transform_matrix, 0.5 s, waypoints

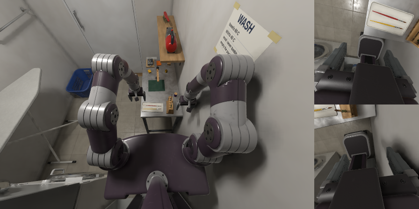R 357 -210 285, 0 0 -100, 0 -100 0, 94. L 465 130 249, 0 0 -100, 0 -100 0, 94. Camera 9 -3 947, 50 -2 -87, -4 -100 0
right matrix: 1.000 0.000 -0.001 0.357 0.000 -1.000 0.000 -0.210 -0.001 0.000 -1.000 0.285; gripper: 0.094
left matrix: 1.000 0.000 -0.001 0.465 0.000 -1.000 0.000 0.130 -0.001 0.000 -1.000 0.249; gripper: 0.094

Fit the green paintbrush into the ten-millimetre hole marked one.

right matrix: 0.996 -0.091 0.013 0.366 -0.090 -0.995 -0.032 -0.198 0.016 0.031 -0.999 0.278; gripper: 0.074
